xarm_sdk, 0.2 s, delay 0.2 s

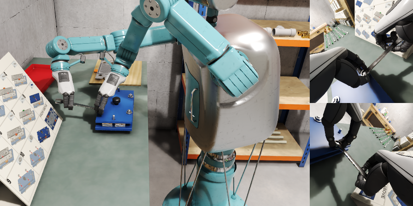R 600 16 64, 0 0 -100, -18 98 0, 0, tips 18 40 106, 19 50 107, 6 45 63. L 489 32 72, 27 -8 -96, -32 -95 -1, 15, tips 15 -31 124, 24 -61 125, 6 -60 124. Base. Camera 466 1002 635, -15 -86 -49, -99 15 5
right.set_servo_cartesian([600.4, 16.4, 64.2, 179.9, 0.1, -169.9])
right.set_gripper_position(0)
right.move_thumb(17.6, 39.9, 106.1)
right.move_index(19.4, 50.0, 107.2)
right.move_middle(6.4, 44.9, 62.9)
left.set_servo_cartesian([489.0, 32.3, 71.6, -179.7, -16.2, -18.6])
left.set_gripper_position(131)
left.move_thumb(15.2, -30.9, 123.9)
left.move_index(24.0, -61.3, 124.8)
left.move_middle(6.0, -60.1, 124.4)
base.move(0.0, 0.0, 0.0)

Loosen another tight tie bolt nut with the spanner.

right.set_servo_cartesian([600.3, 16.5, 64.4, 180.0, 0.1, -169.9])
right.set_gripper_position(1)
right.move_thumb(18.5, 47.2, 102.2)
right.move_index(20.3, 44.5, 104.2)
right.move_middle(6.4, 44.9, 63.1)
left.set_servo_cartesian([488.8, 32.1, 74.1, -179.6, -15.6, -18.6])
left.set_gripper_position(0)
left.move_thumb(15.3, -42.4, 120.8)
left.move_index(22.9, -57.8, 123.8)
left.move_middle(6.0, -56.6, 123.4)
base.move(-0.1, 0.0, 0.0)
